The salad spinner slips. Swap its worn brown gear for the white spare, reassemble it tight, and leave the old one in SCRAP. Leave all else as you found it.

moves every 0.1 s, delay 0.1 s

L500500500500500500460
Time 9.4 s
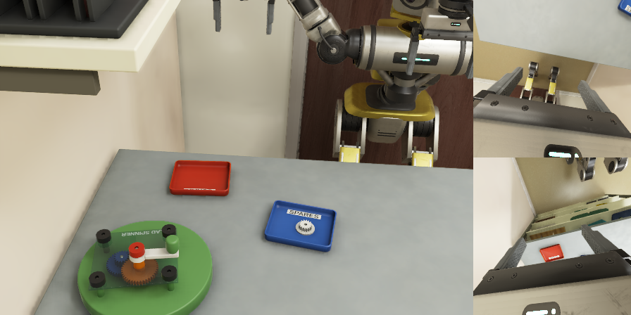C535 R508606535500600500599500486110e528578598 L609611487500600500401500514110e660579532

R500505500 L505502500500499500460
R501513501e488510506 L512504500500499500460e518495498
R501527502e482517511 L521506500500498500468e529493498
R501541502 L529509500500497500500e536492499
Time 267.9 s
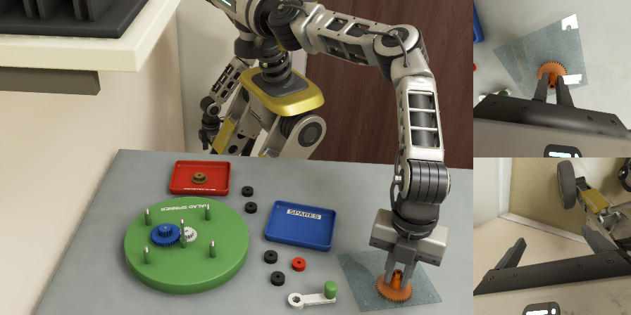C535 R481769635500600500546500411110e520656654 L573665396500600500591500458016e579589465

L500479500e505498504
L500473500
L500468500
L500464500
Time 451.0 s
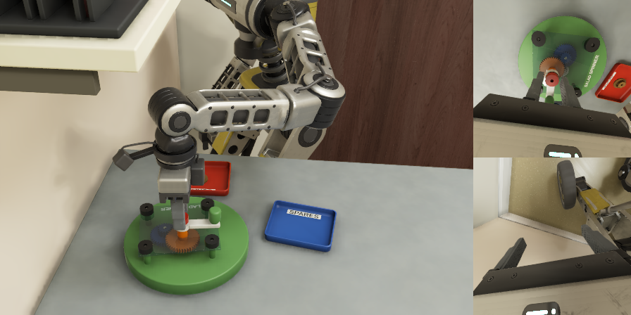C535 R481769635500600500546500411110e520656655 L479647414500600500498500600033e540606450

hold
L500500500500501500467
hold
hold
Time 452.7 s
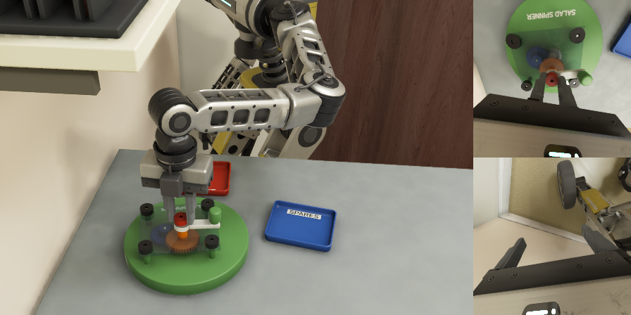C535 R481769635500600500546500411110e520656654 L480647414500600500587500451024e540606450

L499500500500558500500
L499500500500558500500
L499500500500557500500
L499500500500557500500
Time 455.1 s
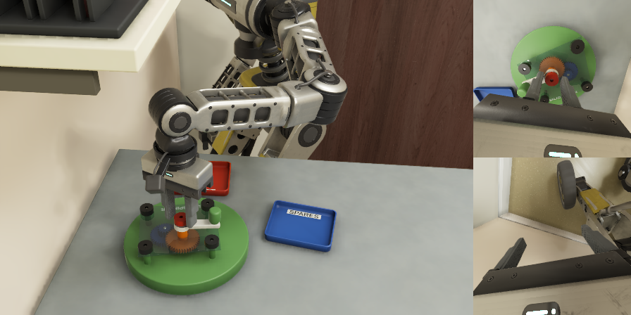C535 R481769635500600500546500411110e520656654 L480647414500600500409500542033e541604450

L500500500500444500500
L500500500500443500500e501497500
L500500500500443500500
L500499500500442500500
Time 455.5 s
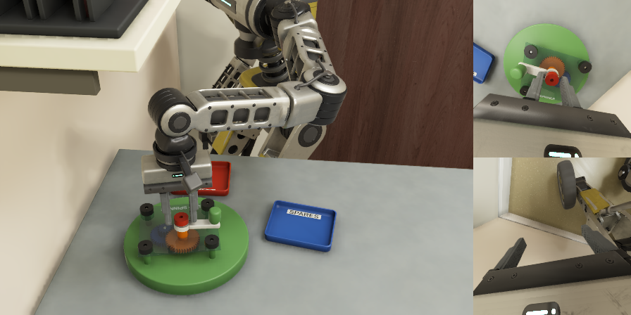C535 R481769635500600500546500411110e520656654 L480647414500600500412500452033e541604450

L500500500500442500500
L500500500500442500500
L500501500500442500500
L500500500500443500500
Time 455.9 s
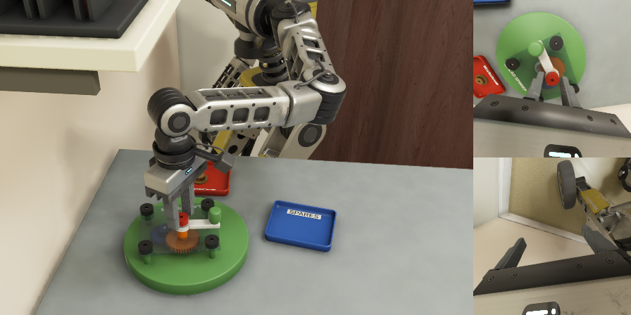C535 R481769635500600500546500411110e520656654 L479647414500600500481500402033e540605450

L500500500500443500500
L500500500500442500500
L500500500500442500500
L500500500499443500500
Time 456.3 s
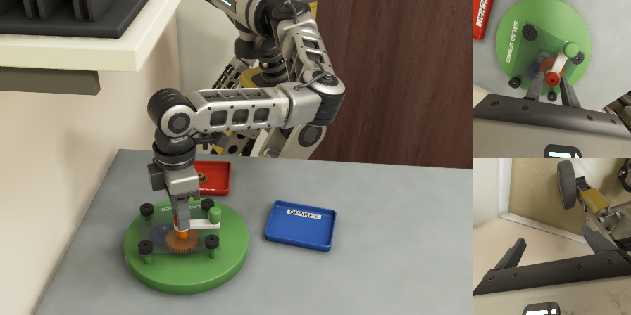C535 R481769635500600500546500411110e520656654 L479647414500600500554500416033e540605450

L500500500499443500500
L500500500500442500500
L500500500500442500500
L500500500500443500500
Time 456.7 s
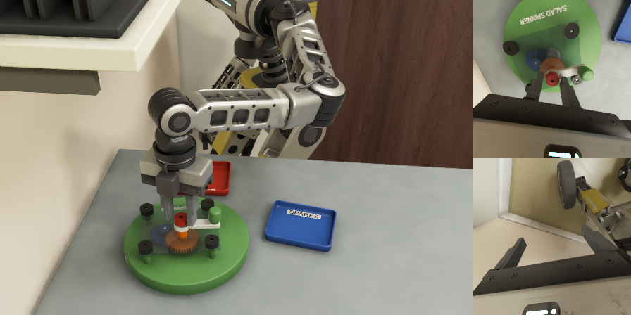C535 R481769635500600500546500411110e520656654 L479647414500600500599500487033e540606450

L500500500500443500500
L500500500500442500500e501498500
L500500500500442500500
L500499500500443500500
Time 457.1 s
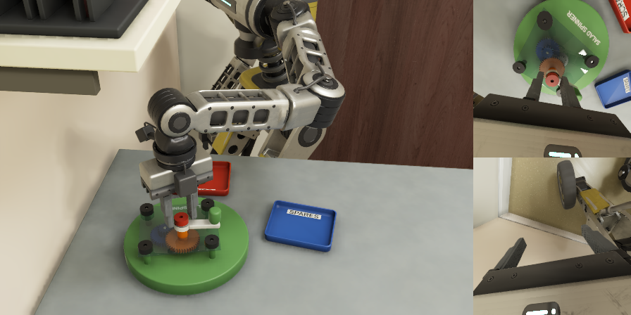C535 R481769635500600500546500411110e520656654 L479647414500600500574500568033e540606450

L500500500500443500500
L500501500500446500500
L500500500500466500500
hold
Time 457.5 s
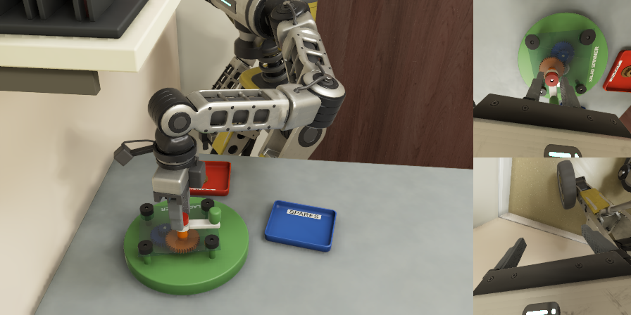C535 R481769635500600500546500411110e520656654 L479647414500600500503500600033e540606450

hold
L500500500500500500500
hold
L500500500500500500467
hold
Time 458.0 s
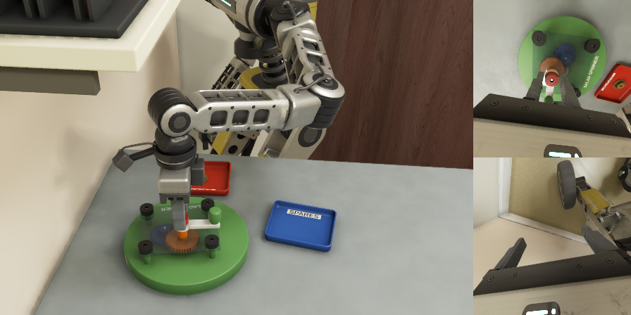C535 R481769635500600500546500411110e520656654 L479647414500600500498500600031e540606450

hold
hold
L500500500500504500500
L500500500500524500500
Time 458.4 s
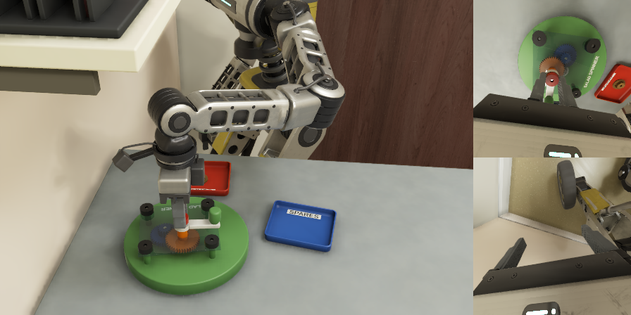C535 R481769635500600500546500411110e520656654 L479647414500600500501500600024e540606450

L500500500500546500500
L500500500500556500500
L500500500500557500500
L500500500500557500500
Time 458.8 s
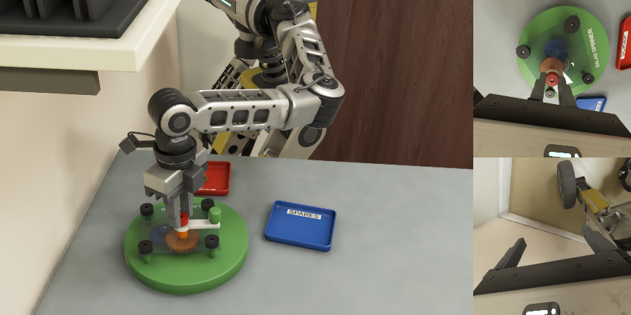C535 R481769635500600500546500411110e520656654 L479647414500600500577500564024e540606450

L500500499500558500500
L500500499500558500500
L500500499500558500500
L500500500500558500500
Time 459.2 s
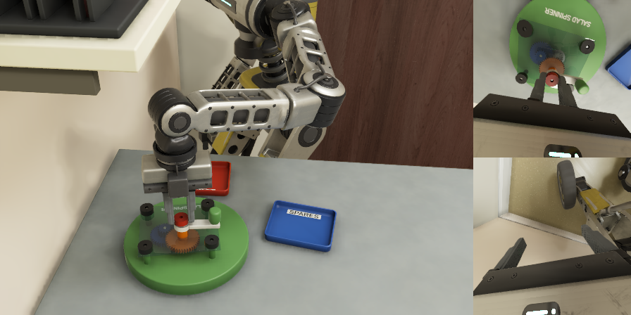C535 R481769635500600500546500411110e520656654 L480647414500600500600500492024e540606450

L499501500500557500500
L499501500500557500500
L499501500500558500500
L499501500500558500500
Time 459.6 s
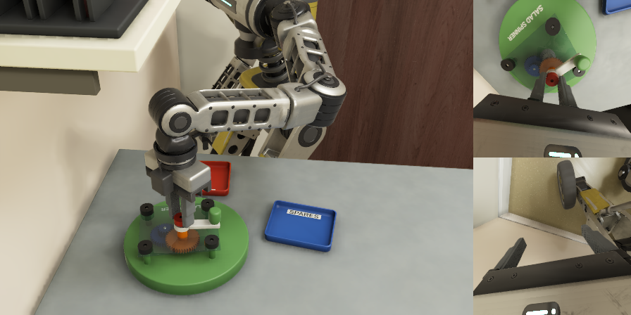C535 R481769635500600500546500411110e520656654 L480647414500600500549500413024e541605450

L499501500500558500500
L499501500500558500500
L499501500500558500500
L499501500500558500500e501497500
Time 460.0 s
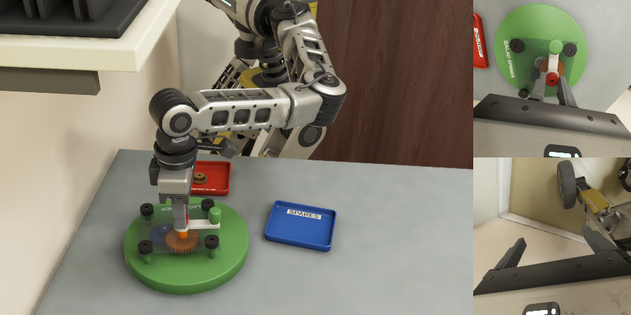C535 R481769635500600500546500411110e520656654 L480647414500600500475500403024e541605450

L499501501500558500500
L499501501500557500500
L499501501500557500500
L499501501500558500500
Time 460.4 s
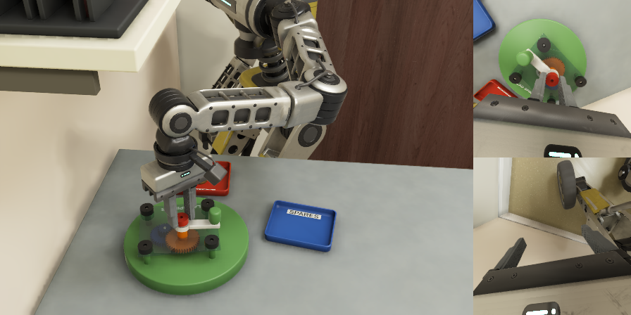C535 R481769635500600500546500411110e520656654 L480647414500600500406500467024e541604450

L499501501500558500500
L499501501500558500500
L499501501500554500500
L500501501500534500500
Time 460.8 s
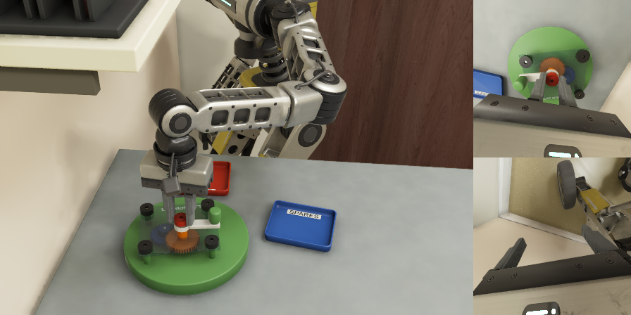C535 R481769635500600500546500411110e520656654 L480647414500600500411500545024e541604450

L500501501500512500500
hold
hold
L500501501500500500510
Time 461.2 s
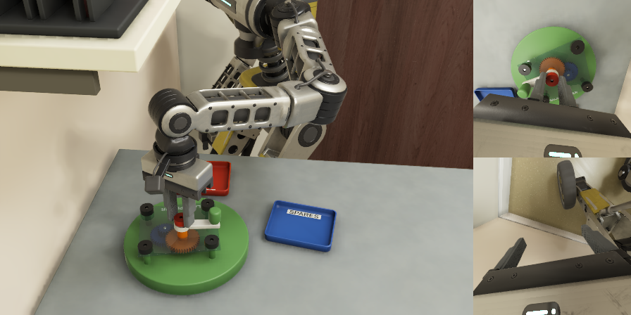C535 R481769635500600500546500411110e520656654 L479647414500600500413500549024e541604450

L500501501500500500509
hold
hold
L500499500500486500500
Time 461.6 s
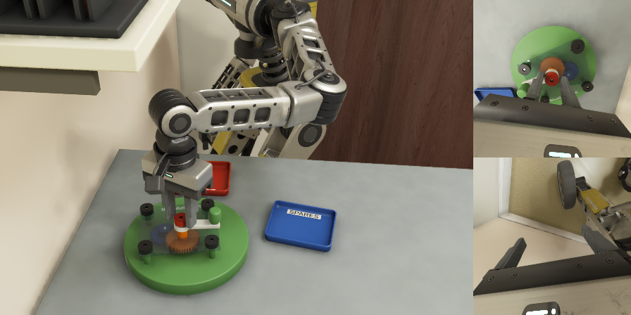C535 R481769635500600500546500411110e520656654 L480648414500600500413500549033e541604450

L500499500500463500500
L500500500500448500500
L500500500500443500500
L500500500500443500500
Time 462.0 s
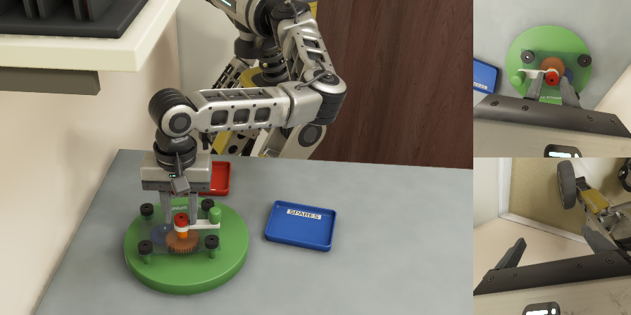C535 R481769635500600500546500411110e520656654 L479647414500600500404500472033e541605450

L500500500500443500500e499497499
L500500500500442500500
L500500500500442500500
L500500500500443500500
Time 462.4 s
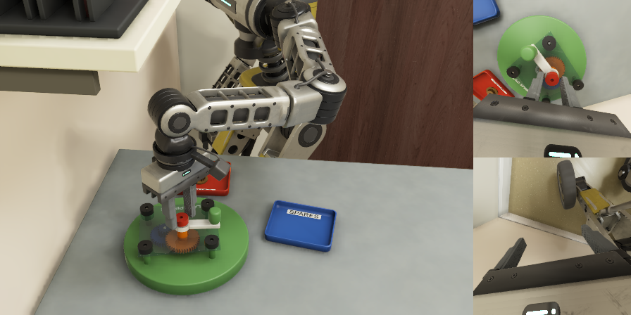C535 R481769635500600500546500411110e520656654 L479647414500600500460500408033e541604450

L500500500500443500500
L500500500500442500500
L500500500500442500500
L500500500500442500500
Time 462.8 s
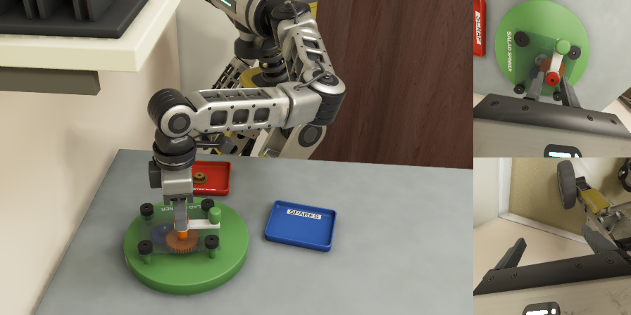C535 R481769635500600500546500411110e520656654 L479647414500600500534500406033e540605450

L500500500500443500500
L500500500500443500500
L500500500500442500500
L500500500500442500500
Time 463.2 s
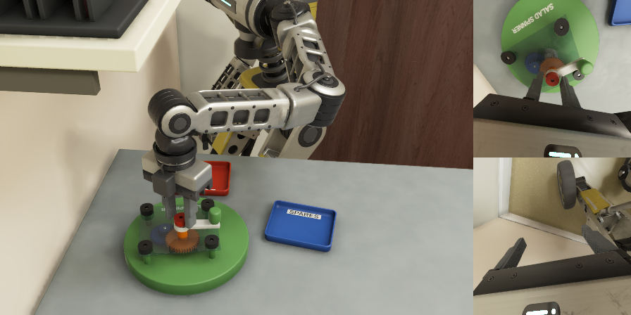C535 R481769635500600500546500411110e520656654 L479647414500600500597500476033e540606450

L500500500500443500500
L500500500500443500500
L500500500500442500500
L500500500500442500500e501498500
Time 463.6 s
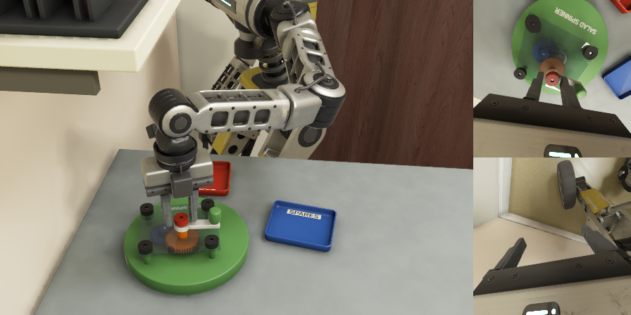C535 R481769635500600500546500411110e520656654 L479647414499600500587500550033e541606450

L500500500500443499500
L500500500500443500500
L500501500500442500500
L500500500500455500500
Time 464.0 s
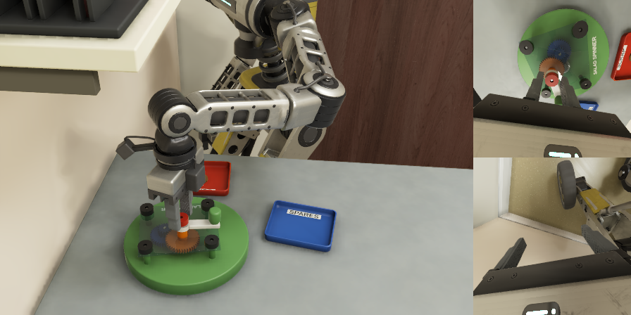C535 R481769635500600500546500411110e520656654 L479647414500600500517500598033e541606450

L500500500500479500500
L500500500500495500500
hold
hold
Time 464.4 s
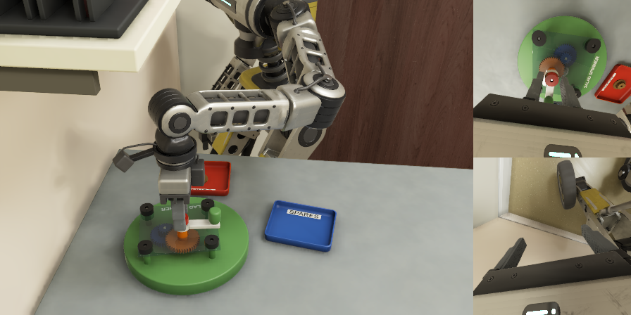C535 R481769635500600500546500411110e520656654 L479647414500600500499500600033e540606450

L500500500500500500467
hold
hold
hold
L500500500500513500500
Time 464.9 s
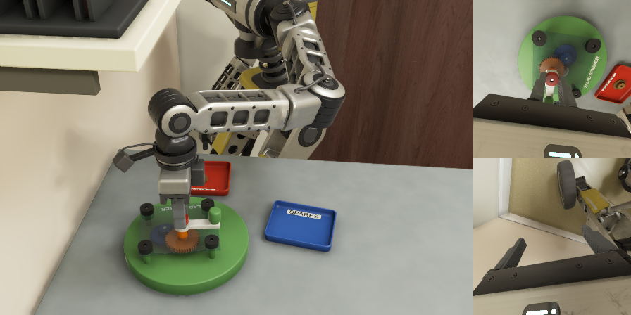C535 R481769635500600500546500411110e520656654 L479647414500600500498500600024e540606450

L500500500500536500500
L500500500500552500500
L500500500500557500500
L500500500500558500500
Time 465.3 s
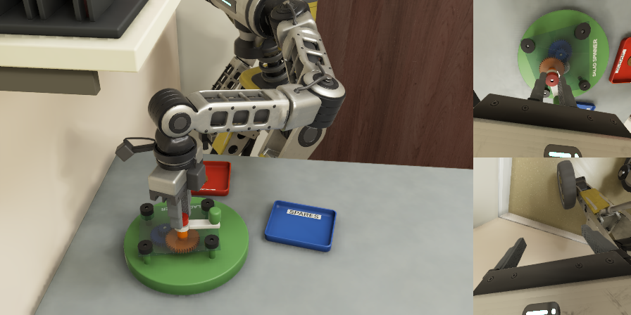C535 R481769635500600500546500411110e520656654 L479647414500600500562500578024e540606450

L500500500500558500500
L500500500500557500500
L500500500500557500500
L500500500500558500500
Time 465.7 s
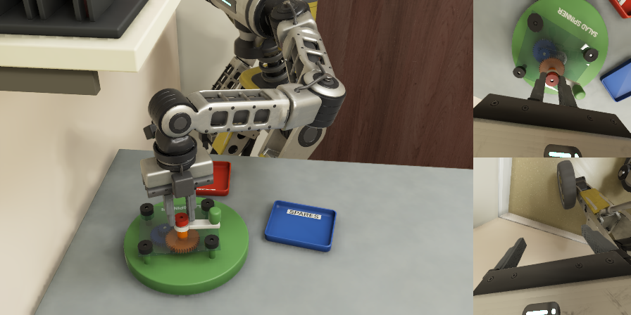C535 R481769635500600500546500411110e520656654 L480647414500600500600500503024e541606450

L500500500500558500500
L499500500500558500500
L499500500500558500500
L499500500500557500500
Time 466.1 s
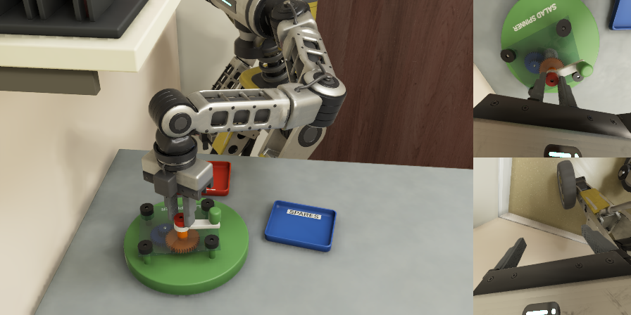C535 R481769635500600500546500411110e520656654 L480647414500600500574500433024e541606450

L499500500500557500500
L499500500500558500500
L499500500500558500500
L499500500500558500500
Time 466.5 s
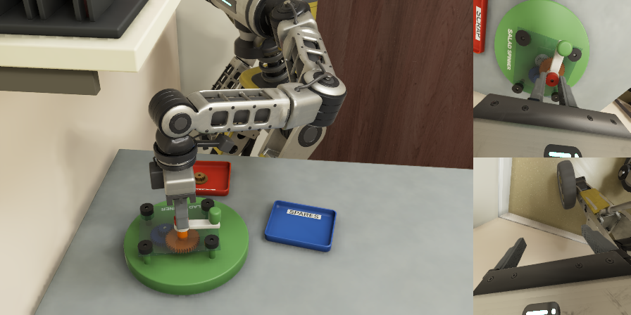C535 R481769635500600500546500411110e520656654 L480647414500600500486500401024e541605450

L499500500500558500500
L499500500500558500500e502495500
L499500501500558500500
L499500501500558500500
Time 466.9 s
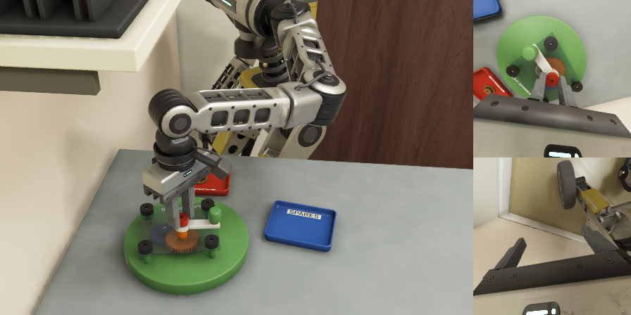C535 R481769635500600500546500411110e520656654 L480648414500600500421500439024e541604450

L499500501500558500500
L499500501500557500500
L499500501500557500500
L500500501500545500500
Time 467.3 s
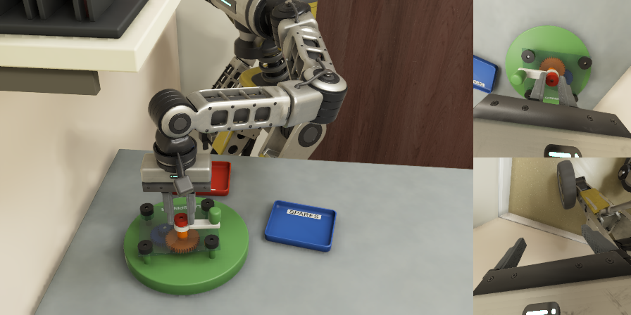C535 R481769635500600500546500411110e520656654 L480648414500600500402500520024e541604450

L500500501500522500500
hold
hold
L500500501500500500510
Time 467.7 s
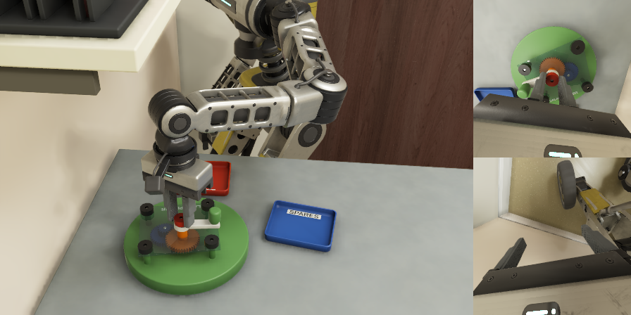C535 R481769635500600500546500411110e520656654 L480648414500600500413500549024e541604450

L500500501500500500509
L500500500500496500500
L500500499500475500500
L500500500500454500500
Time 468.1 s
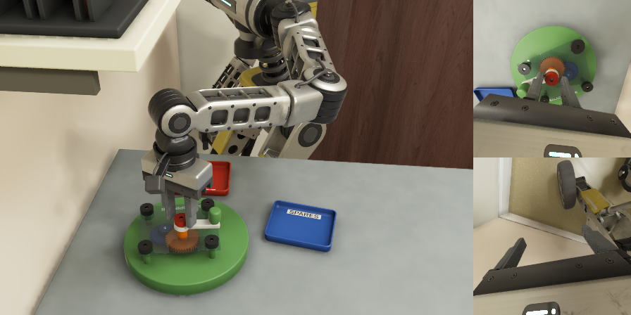C535 R481769635500600500546500411110e520656654 L480648414500600500410500543033e541604450

L500500500500444500500
L500500500500443500500
L500500500500442500500
L500500500500442500500
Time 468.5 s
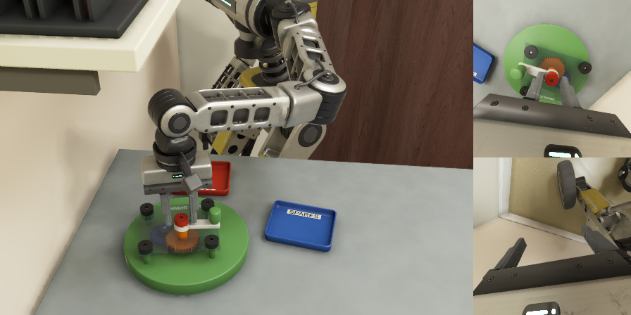C535 R481769635500600500546500411110e520656654 L479648414500600500408500462033e541605450

L500500500500443500500
L500500500500443500500
L500500500500442500500
L500500500500442500500
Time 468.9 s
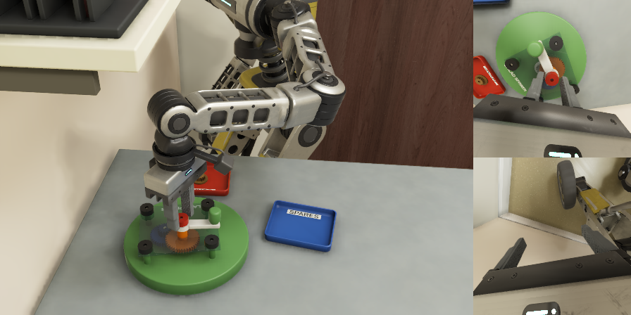C535 R481769635500600500546500411110e520656654 L479647414500600500480500402033e540605450

L500500500500443500500
L500500500500443500500e502497500
L500500500500442500500
L501500500500442500500
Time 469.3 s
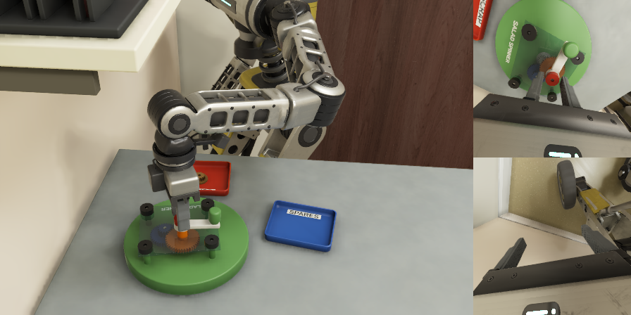C535 R481769635500600500546500411110e520656655 L479648414500600500554500416033e541605450

L500500500500443500500
L500500500500443500500
L500500501500442500500
L500500500500442499500
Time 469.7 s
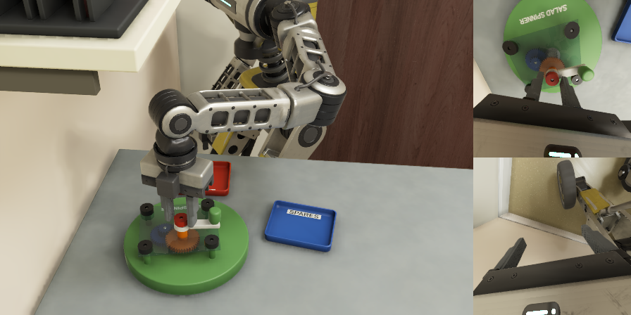C535 R481769635500600500546500411110e520656655 L479648414499600500599501487033e541605450

L500500500500442499500
L500500500500443500500
L500500500500443500500
L500500500500442500500
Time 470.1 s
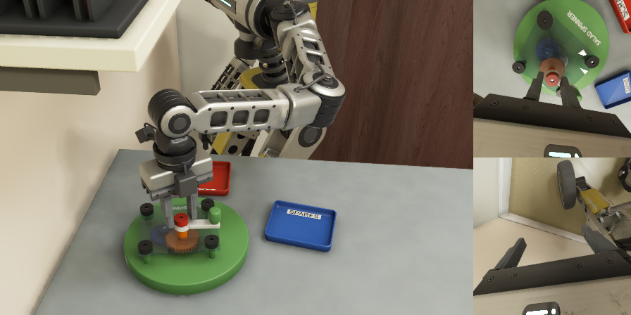C535 R481769635500600500546500411110e520656655 L480647414500600500574500567033e541606450

L500500500500442500500
L500500500500446500500
L500500500500467500500
L500500500500489500500
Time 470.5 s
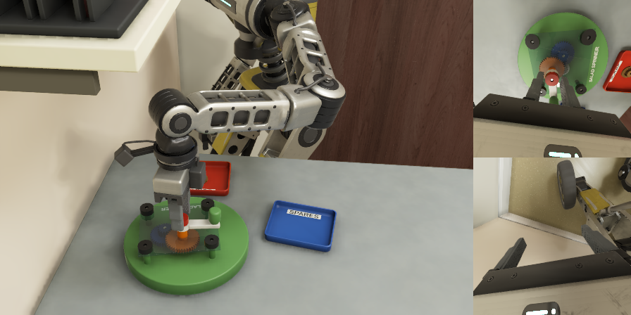C535 R481769635500600500546500411110e520656655 L479647414500600500500500600033e540607450

L500500500500498500500
hold
hold
L500500500500501500467
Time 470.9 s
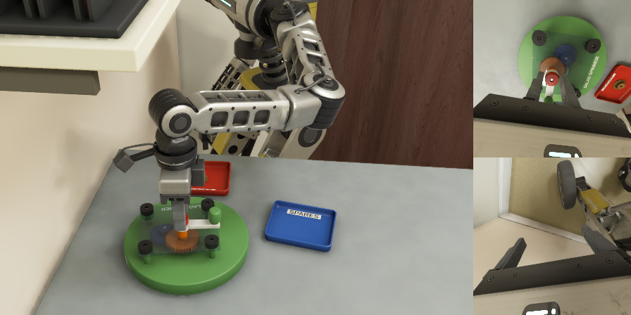C535 R481769635500600500546500411110e520656655 L479647414500600500498500600033e540607450

hold
L500500500500500500500
hold
L500500500500504500500
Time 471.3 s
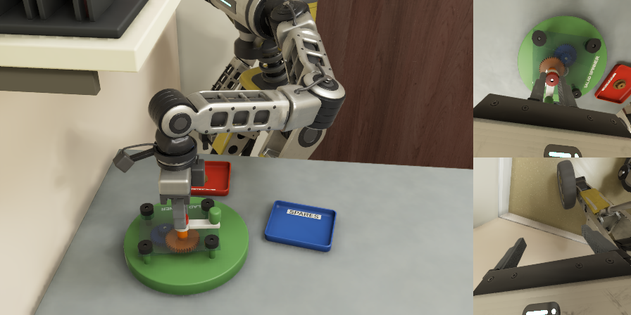C535 R481769635500600500546500411110e520656655 L479647414500600500499500600024e540607450

L500500500500523500500
L500500500500544500500
L500500500500554500500
L500500500500556500500
